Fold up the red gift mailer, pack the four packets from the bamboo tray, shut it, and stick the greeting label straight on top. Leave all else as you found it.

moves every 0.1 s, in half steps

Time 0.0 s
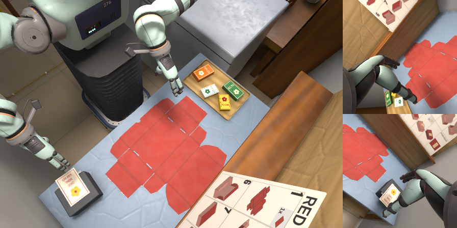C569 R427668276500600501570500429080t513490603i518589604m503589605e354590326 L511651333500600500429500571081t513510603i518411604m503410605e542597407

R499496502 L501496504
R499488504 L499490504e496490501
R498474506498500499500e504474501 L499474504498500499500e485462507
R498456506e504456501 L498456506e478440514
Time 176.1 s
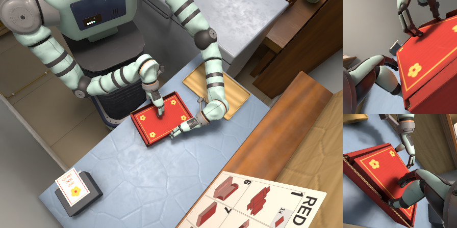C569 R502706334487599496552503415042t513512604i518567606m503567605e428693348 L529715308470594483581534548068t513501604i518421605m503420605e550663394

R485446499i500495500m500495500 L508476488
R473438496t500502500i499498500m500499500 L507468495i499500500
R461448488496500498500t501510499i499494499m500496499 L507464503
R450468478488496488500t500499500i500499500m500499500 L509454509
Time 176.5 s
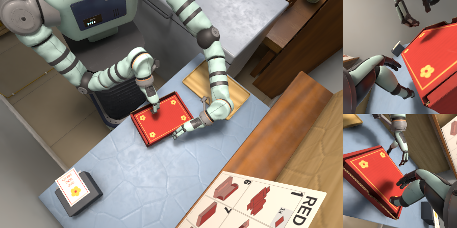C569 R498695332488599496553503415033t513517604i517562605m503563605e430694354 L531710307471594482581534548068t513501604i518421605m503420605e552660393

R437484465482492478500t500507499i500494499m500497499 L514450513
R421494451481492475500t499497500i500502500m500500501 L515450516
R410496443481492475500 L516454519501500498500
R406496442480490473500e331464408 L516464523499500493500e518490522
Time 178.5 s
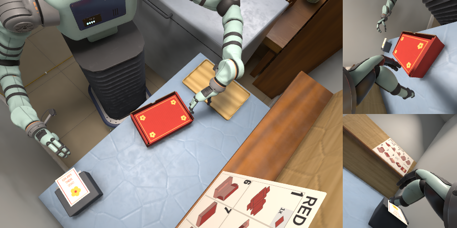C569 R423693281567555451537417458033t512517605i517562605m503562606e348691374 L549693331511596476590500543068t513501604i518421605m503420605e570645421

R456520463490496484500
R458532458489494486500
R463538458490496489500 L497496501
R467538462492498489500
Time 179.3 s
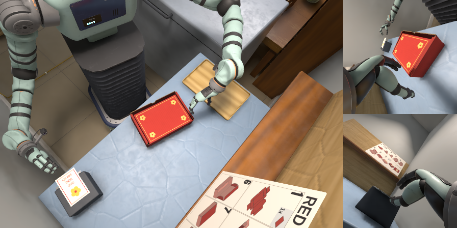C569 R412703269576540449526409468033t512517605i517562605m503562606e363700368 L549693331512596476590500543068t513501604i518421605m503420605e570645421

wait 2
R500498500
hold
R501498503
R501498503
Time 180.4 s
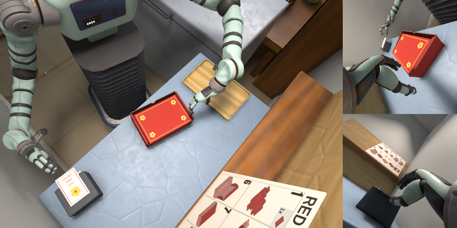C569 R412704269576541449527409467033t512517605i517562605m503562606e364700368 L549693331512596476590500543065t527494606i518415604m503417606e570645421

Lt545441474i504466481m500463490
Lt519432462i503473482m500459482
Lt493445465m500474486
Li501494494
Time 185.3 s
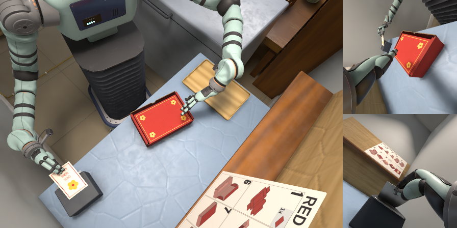C569 R421696267576541449527410467000t513537603i517544604m505545605e365700365 L549693331512596476590500543025t546413563i522380582m503371586e570645421

R540440546
R560450555501502498500
R573464561
R582480561500504496500
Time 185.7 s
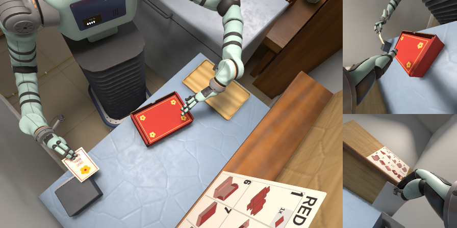C569 R435687279575541448526410466000t513537603i517544604m505545605e362700372 L549693331512596476590500543025t546413563i522380582m503371586e570645421

R585492559500506496500
R588496558500506496500e535514524
R590498558500506496500e532512516
R590496558500506496500e507502486
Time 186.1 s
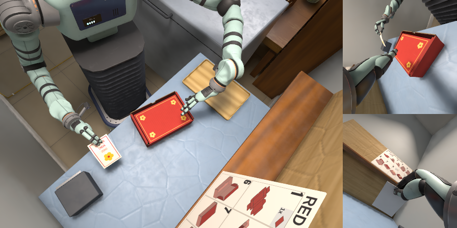C569 R455687292573539444521409464000t513537603i517544604m505545605e369702377 L549693331512596476590500543025t546413563i522380582m503371586e570645421

R585498559503504495500e497498465
R583498558503504495500
R585500559502506496500
R590500558501506498500e566518510
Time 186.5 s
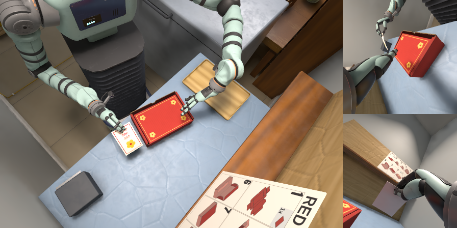C569 R475687304572537441516409462000t513537603i517544604m505545605e375704375 L549693331512596476590500543025t546413563i522380582m503371586e570645421

R590498558502506496500e559512488
R586498557502506496500e556508476
R584498556502506496500e560504471
R579500553502506496500e562502472
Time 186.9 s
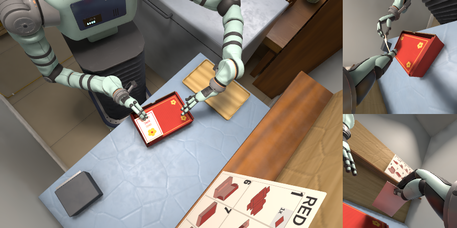C569 R495687317569536437511409460000t513538603i517544604m505545605e389706371 L549693331512596476590500543025t546413563i522380582m503371586e570645421

R570502549502504496500e563500488
R557504538501502498500e556500504
R545510531e542498509
R530516525e527498504
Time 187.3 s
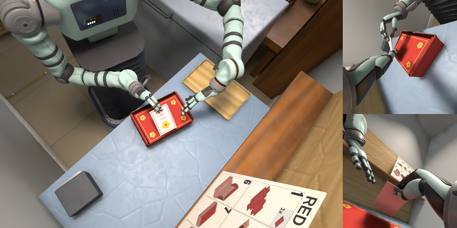C569 R507689325569535436509409460000t513538603i517544604m505545605e401706371 L549693331512596476590500543025t546413563i522380582m503371586e570645421

R516520523498500499500
R502528523494500495500
R489534523492498494500t505525486m499489494
R486534520493498497500
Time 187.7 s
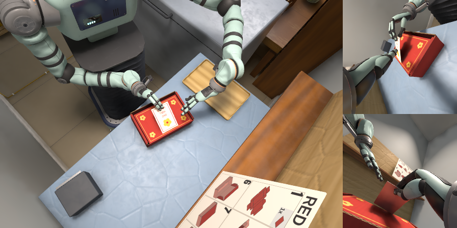C569 R507696330570530435506407464000t513537603i517544604m502544604e401706371 L549693331512596476590500543025t546413563i522380582m503371586e570645421

R488530516
R489528515496500498500t505525485m503493496
R490526511
R495516506
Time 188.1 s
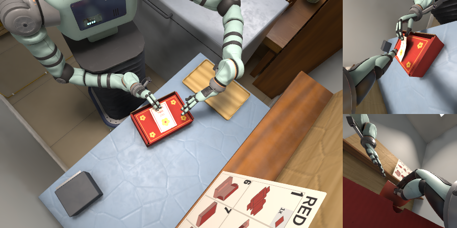C569 R506702333570528434505406466000t514538603i517545604m503544604e399706371 L549693331512596476590500543025t546413563i522380582m503371586e570645421

Rt504524486i499480489m502492495
hold
R497496501
Rt503524486m500490494
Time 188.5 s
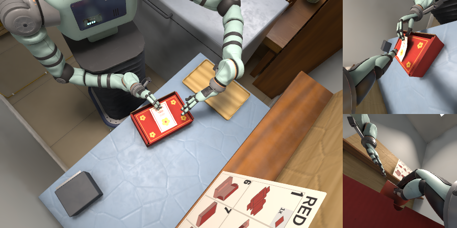C569 R506703333570528434506406466000t514538603i518545605m505544604e399706371 L549693331512596476590500543025t546413563i522380582m503371586e570645421

hold
hold
R496496500
hold
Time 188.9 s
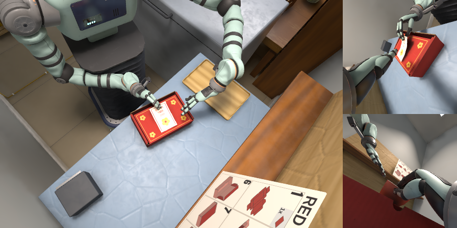C569 R505702333570528434506406466000t515538603i518545605m506544604e399706371 L549693331512596476590500543025t546413563i522380582m503371586e570645421

Rt502524486m498489493
hold
hold
R496498500498496504500m501491495 L484514492
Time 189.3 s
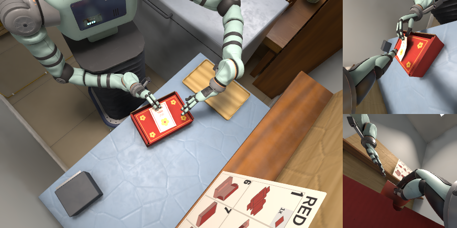C569 R505702333570528434506406466000t514538603i518545605m503544604e399706371 L549693330512596476590500543025t546413563i522380582m503371586e570645421

R496496500494492508500 L471532482
R496496498493492510500 L467536480
R496498498494492508500 L470530484
R497496501497494505500 L482516491
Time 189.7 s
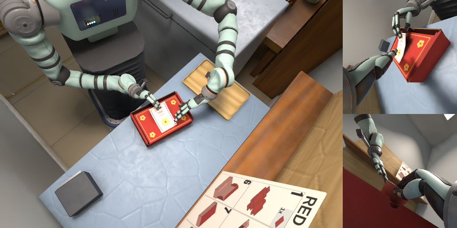C569 R505703333572530437514405471000t514538603i518545605m505544604e396706368 L543701327512596476590500543025t546413563i523380582m503371586e568650416

R497496501499498502500t502524487m499490494
hold
hold
L479514492
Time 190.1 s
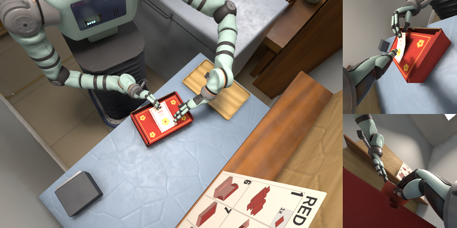C569 R505702333572530438515405471000t514538603i518545605m506544604e395706367 L542701326512596476590500543025t546413563i523380582m503371586e568650416

L463530485
L468532487
L479530492
L488530497
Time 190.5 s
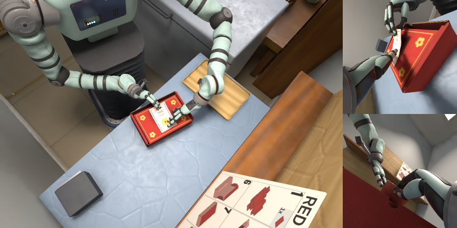C569 R505703333572530438515405471000t514538603i518545605m506544604e396706367 L536710323512596476590500543025t546413563i523380582m503371586e565655412

L492526498
L496512500
Lm501501501
L497502501500500500500m501501501
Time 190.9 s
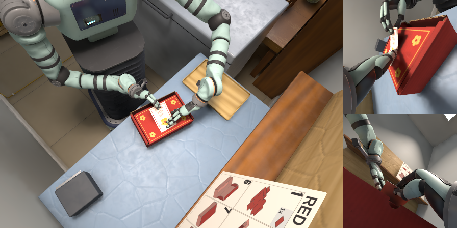C569 R505702333572530438515405471000t514537603i518544604m506544604e396706367 L536712323510596475590501543026t546413563i522378580m503370584e564657412

hold
Lm502502501
Rt502519491i499485493m499491495 Li501502502m502501501
Rt501507498i500495498m499497499 Lm502502502
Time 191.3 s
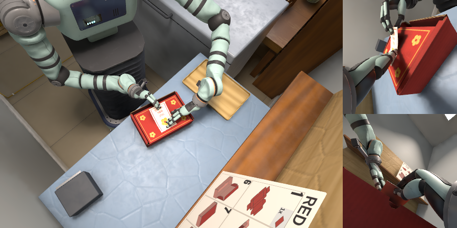C569 R505702333572530438515405471000t514537603i517544605m506544604e396706367 L536713323510596475590502543026t546413563i522378580m503370584e564657412

Rt500499500i501500500m500501500
Rt500499500i501501500m500501500 Li501503503
Rt500498500i500502500m501502500
Rt500498500i500502500m501502500 Lm502502503
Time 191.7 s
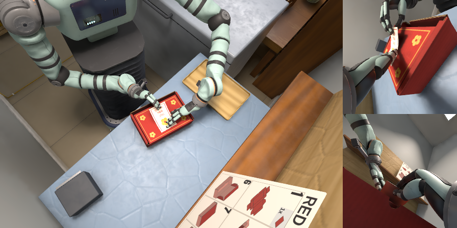C569 R505702333572530438515405471000t514535604i518547605m506546605e396706367 L536713323510596475590502543025t546413563i522379580m503370584e564657412

Rt500493500i500506500m500506500 Li501503503
Rt499486500i500509500m499509500 Li501503504
Rt499484500
Rt499486500i500505500m498505500 Lm501503503
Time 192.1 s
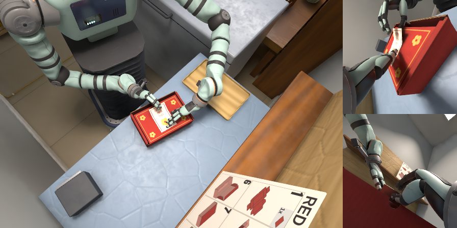C569 R505702333572530438515405471020t513522604i518555605m505555605e396706367 L536712323510596475590502543025t546413563i522379581m504370585e564657412

Rt499490500
Lm501502502
Rt499495501 Lm501502502
Ri500501500
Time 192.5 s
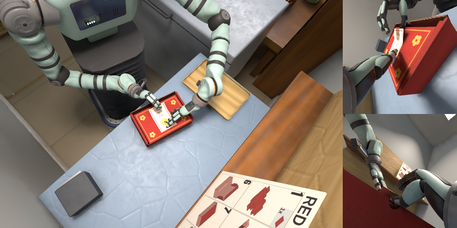C569 R505702333572530438515405471025t513518604i518556605m504556605e396706367 L536712323510596475590502543025t546413563i522379581m504371585e564657412

R496500503t498497501
R493500510
R487498518t499499501
R482498524 Lm501503503
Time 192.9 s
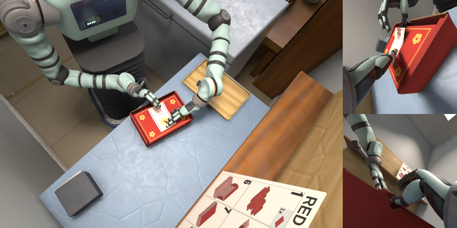C569 R504702335572530438515405471026t511518605i518557605m504556605e395706368 L536713323509596475591502542026t546413563i524379580m505370585e564657412

R480498528t500501500
R482498529t501501500
R478496527t502502499 Li498504505m499504504
R457484519t502503499
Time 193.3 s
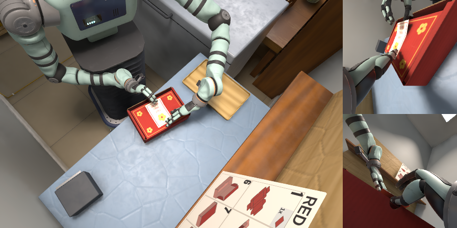C569 R501702339572530438515405471026t511518605i518557605m504556605e391706371 L535712323509596475591502542025t546413563i524378580m506371585e564657412

R436472509t503504499 L500498500m498504505
R424464488t501503500 L496484503i498505505m498504505
R420464468 L494472508i497505505m499502503
R420464459 L488478521i499501501m500498498
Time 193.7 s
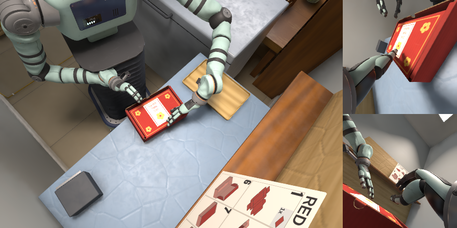C569 R485696337572531438515405471023t513521605i518557605m504556605e375704371 L535710324510596475591501542021t546413563i522383585m503375590e565656413

R421464457 L480488533i500497497m500496496
R430466462 L480500533i501497496m500496496
R442472468 L483510525
R467484482 L490518515
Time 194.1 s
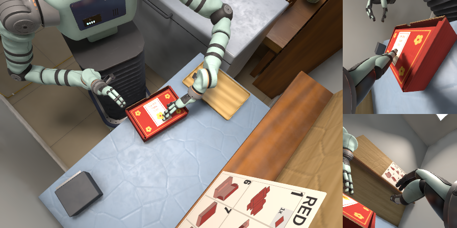C569 R469689328572531438515405471022t513521605i518557605m504556605e360698367 L531710331511596475590500543024t546413563i522380582m503371586e566655418

R488494492 L497518507
R498498499 L497496505
L493476510i500501501m501503503
L484476524i500500501m501500500
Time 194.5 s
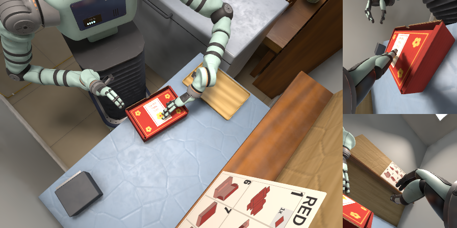C569 R469689327572530438515405471022t513521605i518557605m504556605e359698367 L531710332511596475590501543024t546413563i522380581m503372587e567655419

L476486535
L480500533m500499498
L486512524m500499499
L491520514m500500499
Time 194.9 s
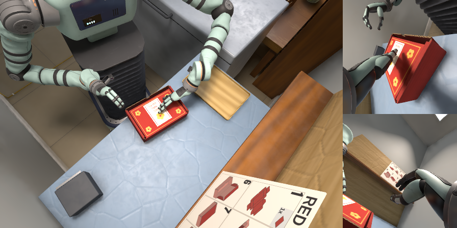C569 R469689328572530438515405471022t513521605i518557605m504556605e359698367 L527710338511596475590500543025t546413563i522380582m504371586e568655424

L495522506
L498512504m500501500
L499504502i501500500m500501501
hold
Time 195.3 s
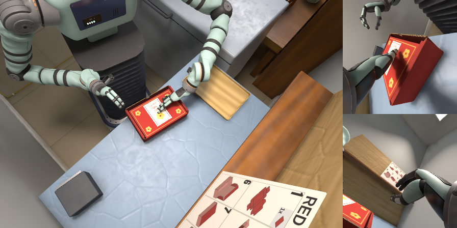C569 R469689328572530438515405471022t513521605i518557605m504556605e359698367 L526713339510596475590502543026t546413563i521378580m503370584e567657425

Li502501501
L499498502
L503478504i502502502
L507456508i502502502m501502502
L505444513i500501501m500501501
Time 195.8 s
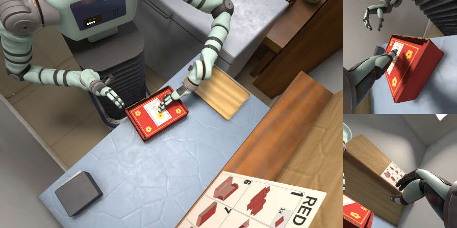C569 R469689327572530438515405471022t513521605i518557605m504556605e359698367 L527709340510596475590501543024t546413563i523380581m504371585e568654426

L500444522
L491450542m500499500
L483454558
L478458565e511460547
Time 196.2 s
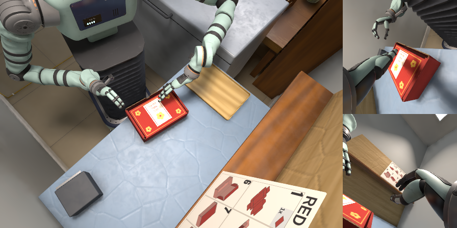C569 R469689327572530438515405471022t513521605i518557605m504556605e359698367 L526698348511596475590500543025t546413563i523380582m504371585e571647433

L477460567m500500499
L478464560m500499498
L481472549m500500499
L489484528
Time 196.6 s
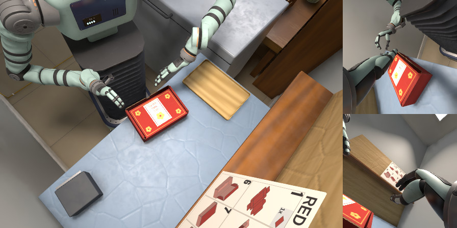C569 R469689328572530438515405471022t513521605i518557605m504556605e359698367 L521690361511596475590500543025t546413563i523380582m504370584e572639443

Lm500501501
hold
hold
L497516483500498500500
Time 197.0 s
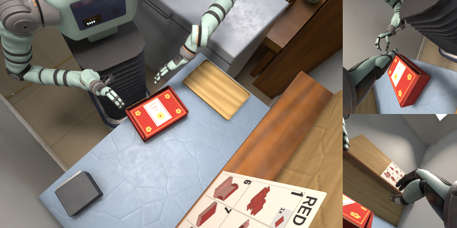C569 R469689327572530438515405471022t513521605i518557605m504556605e359698367 L521690362511596476590501543024t546413563i523380582m504371585e572638444

L494538466500496500500
L491554454501494498500
L491558449501494498500
L491550458498496499500
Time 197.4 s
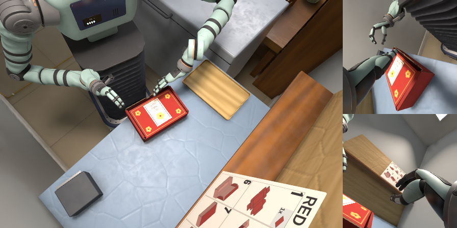C569 R469689327572530438515405471022t513521605i518557605m504556605e359698367 L520701353512597477589500546024t546413563i523380582m504371585e571649435

L493540472498496499500
L494534486
L495530493
L497526496
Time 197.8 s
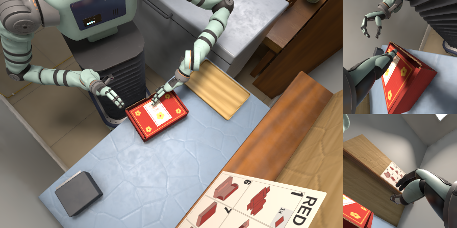C569 R469689328572530438515405471022t513521605i518557605m504556605e359698367 L519710348512596477588500547024t546413563i523380582m504371585e568656431

L496524498
L497514501
Lm500501501
hold
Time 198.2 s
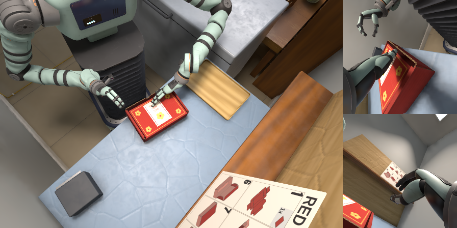C569 R469689328572530438515405471022t513521605i518557605m504556605e359698367 L519713348512596476588501547026t546413563i522379580m503370584e567658431

Lm501501502
hold
Li501502502
R497496501t500497500i500503501m499504501 L499496502m502502502
R491492496t500492500i500509501m499509501 L503476504i501502503m502501502e508478497
